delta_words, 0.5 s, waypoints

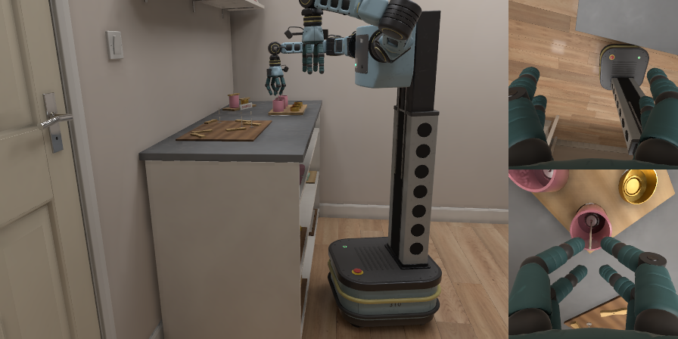R 103 230 2282, 0 100 0, 65 0 -76, 16, tips 18 -16 131, 19 16 132, -19 15 131, -19 -15 131. L 190 76 1465, 0 100 0, -2 0 100, 112, tips 19 66 131, 19 -66 131, -19 -66 131, -19 66 131. Base. Camera 1171, -1 27 96, 100 4 0

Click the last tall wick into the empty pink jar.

R left 3 up 20 away 4 open 1t500500500i500502500m500501500r500499500 L right 0 B500500500
